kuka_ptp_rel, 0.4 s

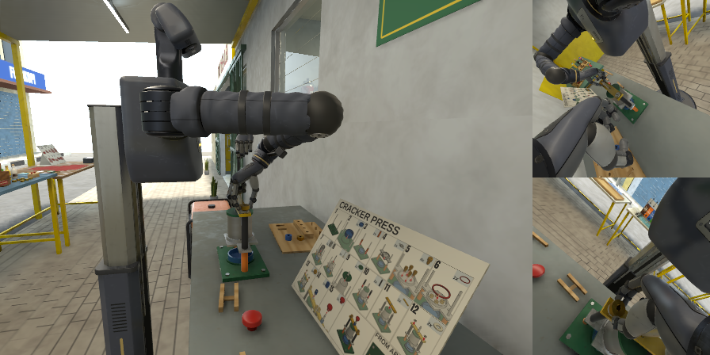R joints 90 20 -104 118 -59 80 83, 259 -50 232, 0 -1 -100, -99 -15 0, 23, tips 13 27 124, 24 66 125, 6 64 124, -10 40 60, -21 40 54. L joints 116 97 -108 124 128 -90 -77, 290 334 331, 0 0 -100, 30 95 0, 20, tips 16 -22 107, 17 -72 108, 6 -43 74, -10 -40 66, -21 -39 60. Torso joints 849. Base. Camera 162 -871 466, 20 97 -17, 98 -20 1

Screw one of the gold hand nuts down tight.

R: PTP_REL {A1 1.66, A2 15.96, A3 -3.17, A4 10.73, A5 -8.49, A6 -24.95, A7 35.90}
R: GRIP(8.0)
R: SET_thumb({thumb_x 1.3, thumb_y 0.8, thumb_z -0.4})
R: SET_ring({ring_x 0.1, ring_y 0.9, ring_z -1.2})
R: SET_little({little_x -0.3, little_y 1.1, little_z -1.7})
L: PTP_REL {A1 0.04, A2 0.06, A3 0.05, A4 0.06, A5 0.02, A6 -0.05, A7 0.05}
L: GRIP(19.8)
